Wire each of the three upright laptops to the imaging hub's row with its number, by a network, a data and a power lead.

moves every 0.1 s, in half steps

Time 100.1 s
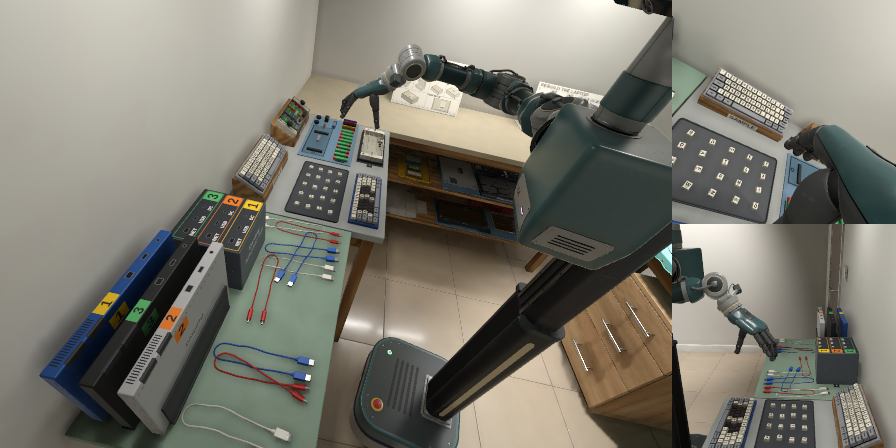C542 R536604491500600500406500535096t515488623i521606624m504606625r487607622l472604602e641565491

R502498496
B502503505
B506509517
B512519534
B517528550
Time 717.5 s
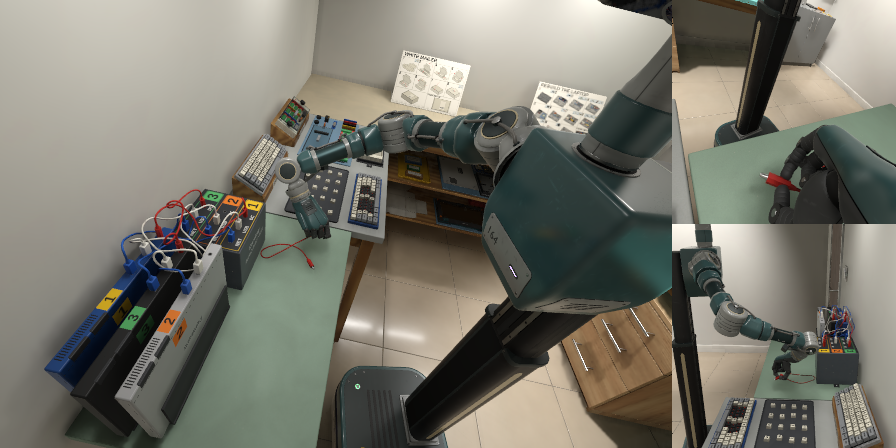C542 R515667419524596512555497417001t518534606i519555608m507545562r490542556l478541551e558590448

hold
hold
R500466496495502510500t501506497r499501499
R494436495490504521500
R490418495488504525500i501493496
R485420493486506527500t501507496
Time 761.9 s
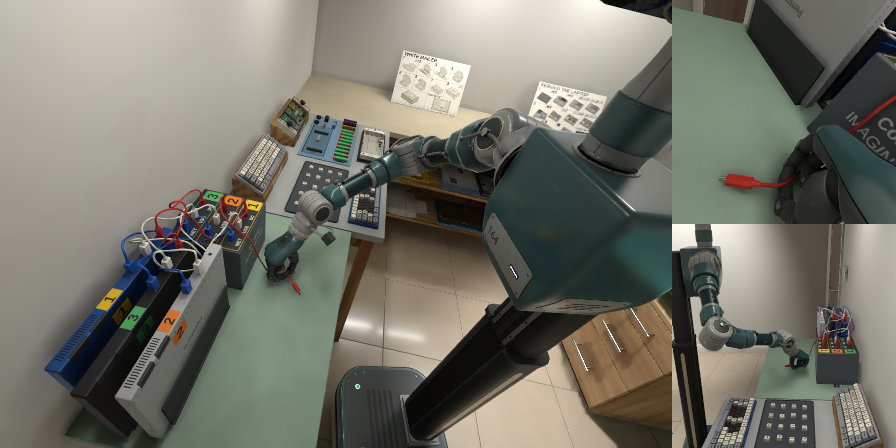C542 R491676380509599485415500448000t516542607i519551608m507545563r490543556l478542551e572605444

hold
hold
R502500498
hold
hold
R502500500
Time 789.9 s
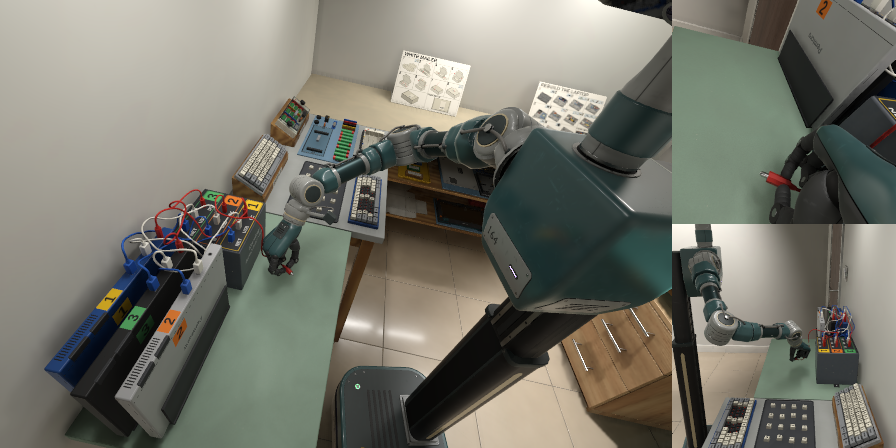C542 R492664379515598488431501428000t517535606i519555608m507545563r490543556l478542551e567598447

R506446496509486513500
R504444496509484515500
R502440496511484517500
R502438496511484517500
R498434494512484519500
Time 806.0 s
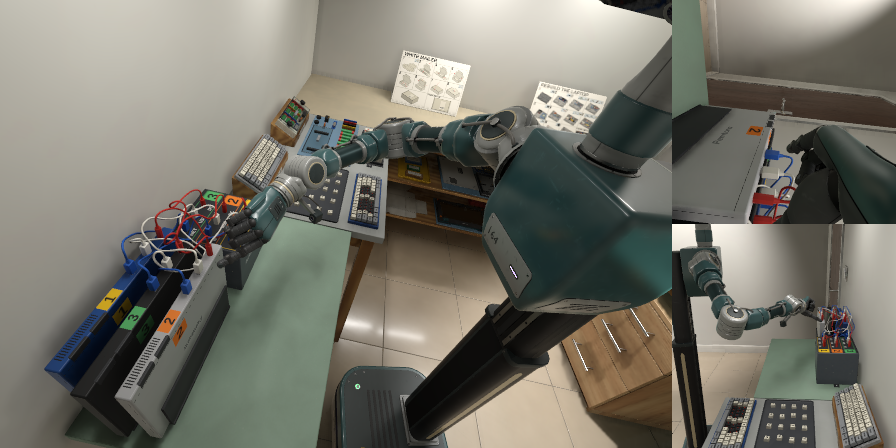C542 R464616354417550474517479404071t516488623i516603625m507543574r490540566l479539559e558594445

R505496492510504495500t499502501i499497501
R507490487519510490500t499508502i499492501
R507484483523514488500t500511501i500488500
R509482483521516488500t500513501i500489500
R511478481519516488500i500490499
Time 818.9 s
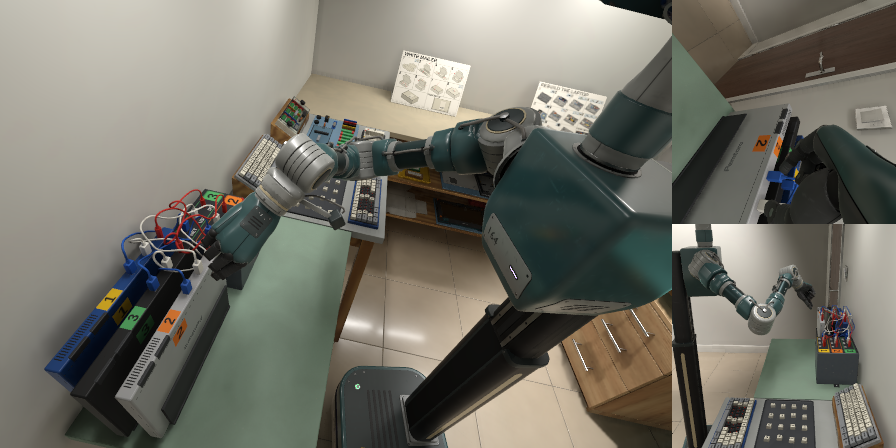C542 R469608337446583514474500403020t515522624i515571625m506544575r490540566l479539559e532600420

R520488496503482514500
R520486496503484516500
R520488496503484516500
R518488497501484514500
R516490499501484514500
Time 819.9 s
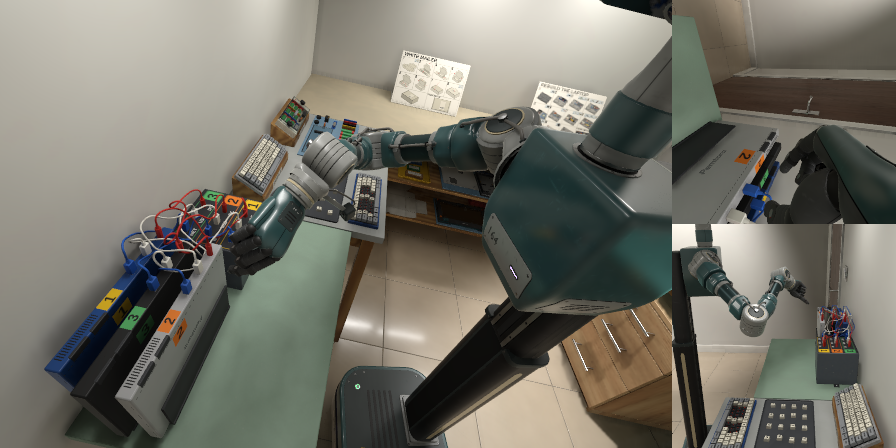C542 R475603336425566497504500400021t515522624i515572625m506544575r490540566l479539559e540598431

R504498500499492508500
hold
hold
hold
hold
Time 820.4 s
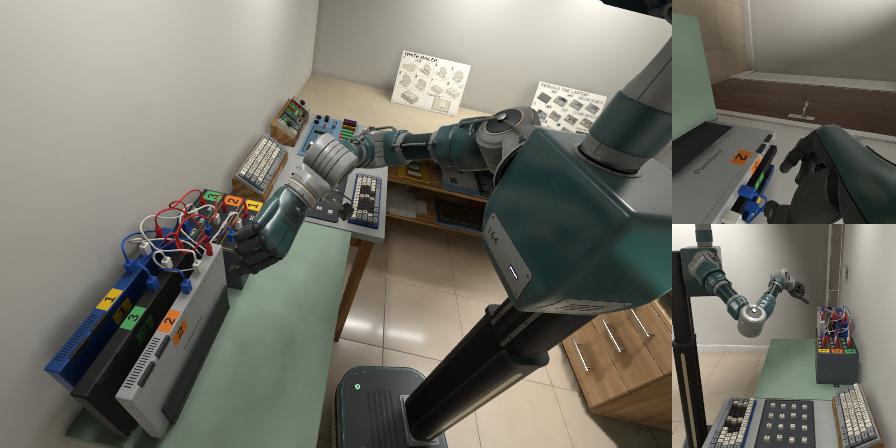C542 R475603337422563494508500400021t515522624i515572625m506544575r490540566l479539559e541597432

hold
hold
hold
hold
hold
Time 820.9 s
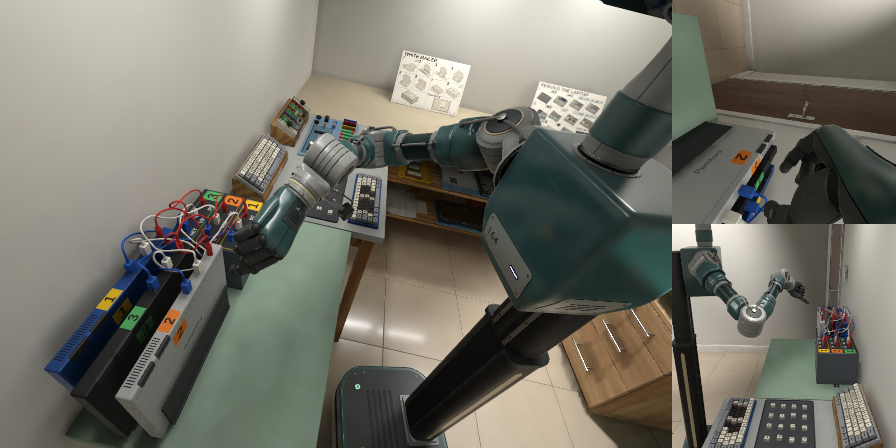C542 R475602337422563494508500400021t515522624i515572625m506544575r490540566l479539559e541597432

done
